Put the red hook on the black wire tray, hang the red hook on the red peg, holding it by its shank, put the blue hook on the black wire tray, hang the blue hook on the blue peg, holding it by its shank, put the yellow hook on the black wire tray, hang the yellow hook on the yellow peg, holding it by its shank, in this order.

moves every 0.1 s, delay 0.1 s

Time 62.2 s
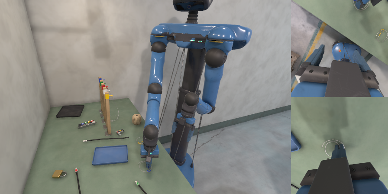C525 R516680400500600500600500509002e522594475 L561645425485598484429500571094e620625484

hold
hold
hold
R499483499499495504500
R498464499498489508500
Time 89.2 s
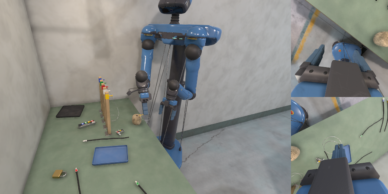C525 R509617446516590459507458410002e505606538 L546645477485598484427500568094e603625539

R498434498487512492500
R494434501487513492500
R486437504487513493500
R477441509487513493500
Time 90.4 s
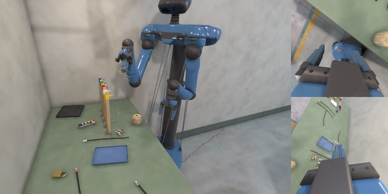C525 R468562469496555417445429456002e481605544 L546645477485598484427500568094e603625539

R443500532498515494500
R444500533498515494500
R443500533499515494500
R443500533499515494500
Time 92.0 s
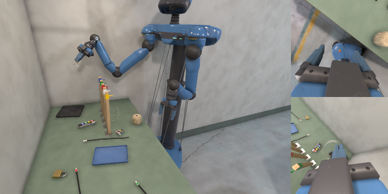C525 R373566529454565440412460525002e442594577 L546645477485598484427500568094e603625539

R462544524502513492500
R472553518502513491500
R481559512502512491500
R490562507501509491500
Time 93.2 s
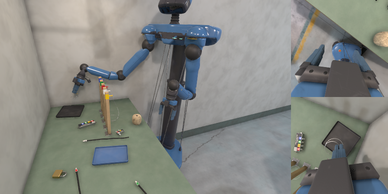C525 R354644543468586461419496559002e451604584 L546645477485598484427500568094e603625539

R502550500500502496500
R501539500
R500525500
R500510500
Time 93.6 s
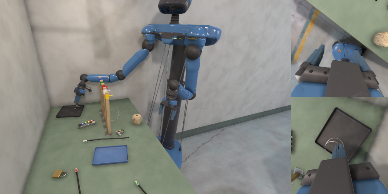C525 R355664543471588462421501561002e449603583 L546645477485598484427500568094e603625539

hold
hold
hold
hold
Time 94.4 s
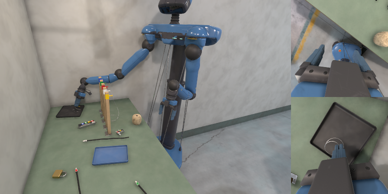C525 R354671542471587461421500561002e446600582 L546645477485598484427500568094e603625539

R499511500
R500508500501500500512
hold
hold
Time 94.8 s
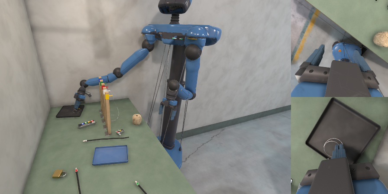C525 R353674542471588462421500561002e444598582 L546645477485598484427500568094e603625539

hold
hold
hold
R501499500
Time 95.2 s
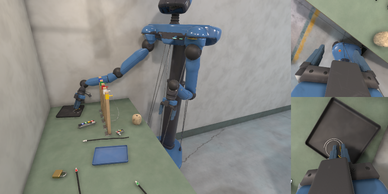C525 R353674542471588462421500561014e444598582 L546645477485598484427500568094e603625539

R501493500
R500485500
R500477500
R500474500
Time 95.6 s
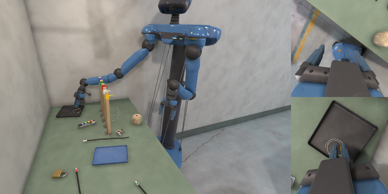C525 R353668542471588462421500561014e447601582 L546645477485598484427500568094e603625539

R500483500
R500494500
hold
hold
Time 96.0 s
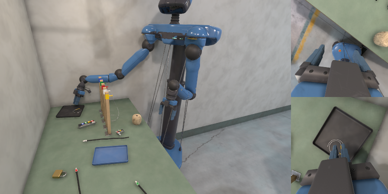C525 R353664542471588462421500561014e448602582 L546645477485598484427500568094e603625539

hold
hold
R499511498
R497523495500501500500
R498525495
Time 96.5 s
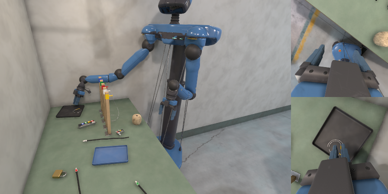C525 R353668542471588462421500561014e445599582 L546645477485598484427500568094e603625539

R498520497
R499515499
R500510500
R501506501
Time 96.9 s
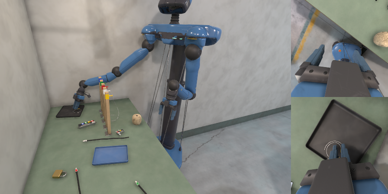C525 R352675540471588462421500561014e442595580 L546645477485598484427500568094e603625539

R501503501
R500502500
hold
hold
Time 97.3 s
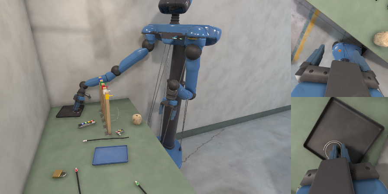C525 R352677541470588462421500562014e440593580 L546645477485598484427500568094e603625539

R500501500500500500486
hold
hold
hold
hold
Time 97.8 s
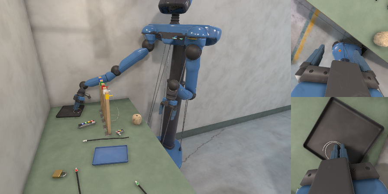C525 R352677541470588463421499562003e440593580 L546645477485598484427500568094e603625539

hold
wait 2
R500484500501496501500
R500466501503492502500
R500453501506489504500
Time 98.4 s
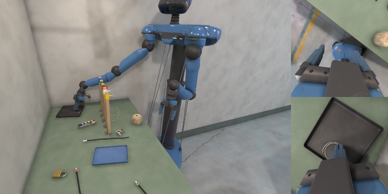C525 R352675540471588462420499560002e442595580 L546645477485598484427500568094e603625539

R501445500508488506500
R501440501509488508500
R499437501510488510500
R498436501511489511500
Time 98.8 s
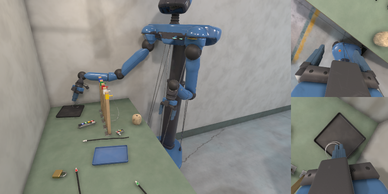C525 R352648541468589468411483542002e448602580 L546645477485598484427500568094e603625539

R498435501512490511500
R498434501512490512500
R497433501512490513500
R498433501512490513500
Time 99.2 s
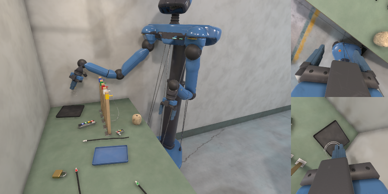C525 R351620542456587478411461523002e447599576 L546645477485598484427500568094e603625539

R499433500512490513500
R502434498511490513500
R507435496511491513500
R517438491512491513500
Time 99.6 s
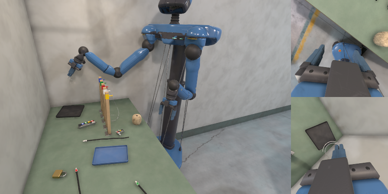C525 R352591542443581486418442502002e443593571 L546645477485598484427500568094e603625539

R527443486512491512500
R536453481511490512500
R544464476511490512500
R551475473511490511500
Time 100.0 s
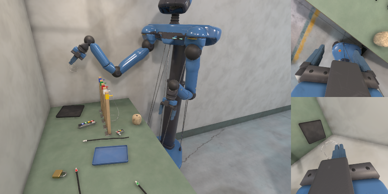C525 R364568535430571490432430479002e447592561 L546645477485598484427500568094e603625539

R555485472511490511500
R556492471512490510500
R556497470512490509500
R556499470511490509500
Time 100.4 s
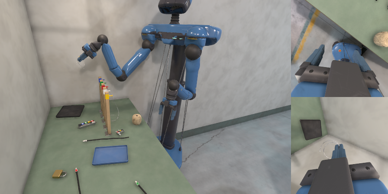C525 R388562522421561490448426457002e462599550 L546645477485598484427500568094e603625539

R557499470511489509500
R558499470511489509500
R557499470512489509500
R557499469512489509500
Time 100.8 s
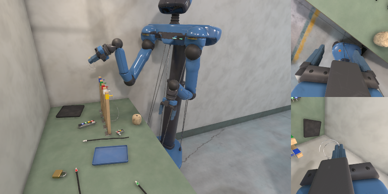C525 R410561510416553487464428440002e476603545 L546645477485598484427500568094e603625539

R557499470511489509500
R557499470511489509500
R557500470512489508500
R557503469512489508500
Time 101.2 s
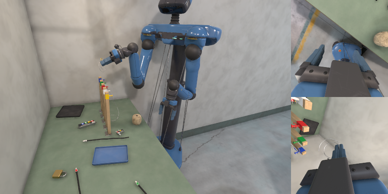C525 R438561494412543481487439422002e499607540 L546645477485598484427500568094e603625539

R555508469512488509500
R551517468512488509500
R545528469512489509500
R533541472512490509500
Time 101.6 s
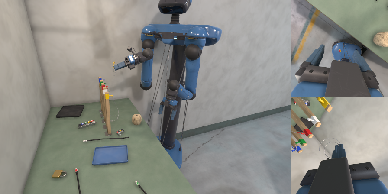C525 R461566479411536473509455411002e513610543 L546645477485598484427500568094e603625539

R521551476513490509500
R508558481513490510500
R498561486513491510500
R491558490512492510500
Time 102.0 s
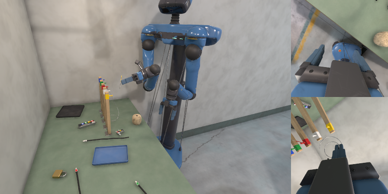C525 R468589469410529467527477407002e514618556 L546645477485598484427500568094e603625539

R487553493511493510500
R488544495509494508500
R491534496507496506500
R496521498505498504500
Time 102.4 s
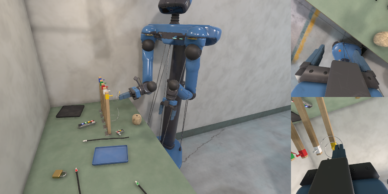C525 R464609466410523463537494407002e512621564 L546645477485598484427500568094e603625539

R499508499502499502500
hold
hold
hold
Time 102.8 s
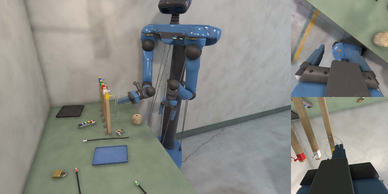C525 R463614466410521462539500408002e512622565 L546645477485598484427500568094e603625539

hold
R499500501
hold
R500499501
hold
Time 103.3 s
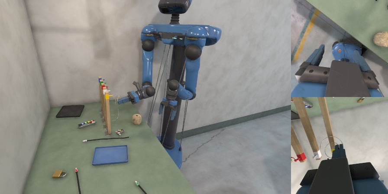C525 R463614466410521462539500408002e511622566 L546645477485598484427500568094e603625539

hold
R490502499
R481503498
R480503497
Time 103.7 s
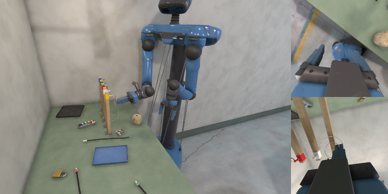C525 R459615466410521462539500408002e510622566 L546645477485598484427500568094e603625539

R484502496
R487501496
R489499497
R493497498
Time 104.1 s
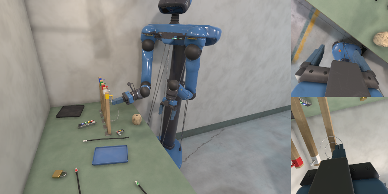C525 R452616464410521462539500408002e508622564 L546645477485598484427500568094e603625539

R495495499
R497493501
R498493503
R498495505
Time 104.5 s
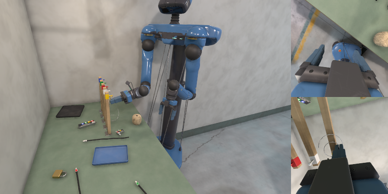C525 R451613465410521462539500408002e508621564 L546645477485598484427500568094e603625539

R498497506
R498499506
R497501506
R497503506
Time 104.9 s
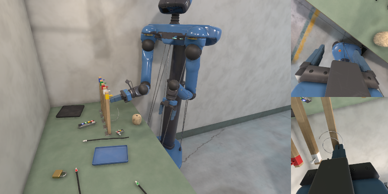C525 R450612467410521462539500408002e508622566 L546645477485598484427500568094e603625539

R497504506
R497505505
R498506503
R499504501
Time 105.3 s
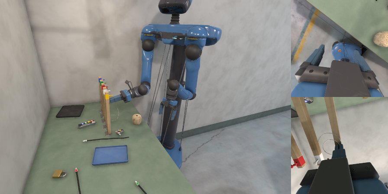C525 R449615469410521462539500408002e508623568 L546645477485598484427500568094e603625539

hold
hold
hold
hold
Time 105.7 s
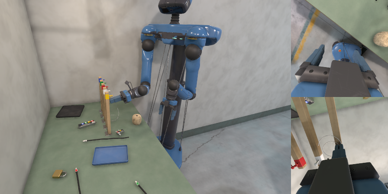C525 R449615469410521462539500408002e508623568 L546645477485598484427500568094e603625539

hold
hold
R499500500500500500516
hold
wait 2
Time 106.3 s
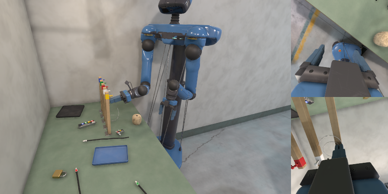C525 R449615469410521462539500408010e508623568 L546645477485598484427500568094e603625539

hold
hold
R502500501
R506501503
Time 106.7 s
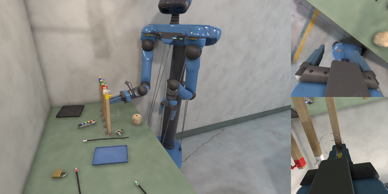C525 R449615469410521462539500408018e508623568 L546645477485598484427500568094e603625539

R510502505
R514503506
R518503508
R521500510
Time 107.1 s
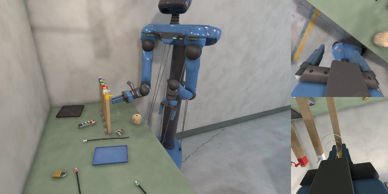C525 R454616471410521462539500408018e509624571 L546645477485598484427500568094e603625539

R525495511500500500540
R530492513500500500540
R532492515500500500540
R527494513500500500540
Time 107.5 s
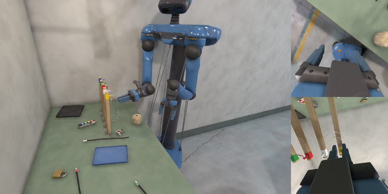C525 R466614476410521461539500408020e512625575 L546645477485598484427500568094e603625539

R519495509500500500540
R510497505500500500540
R502500501500500500537
hold
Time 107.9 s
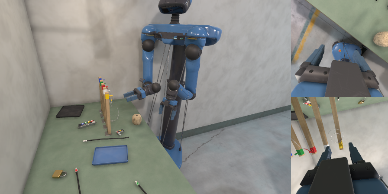C525 R474612479410521461540500408072e513625577 L546645477485598484427500568094e603625539

hold
hold
hold
hold
